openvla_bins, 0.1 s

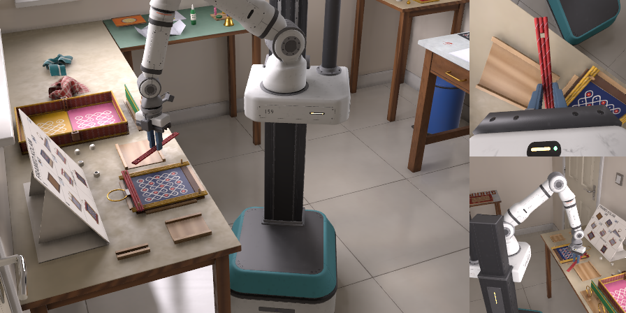R -267 -38 1967, 3 85 52, 85 25 -46, 19. Base. Camera 1037, -2 -86 -52

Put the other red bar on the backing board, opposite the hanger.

139 134 117 128 109 118 1 128 128 128
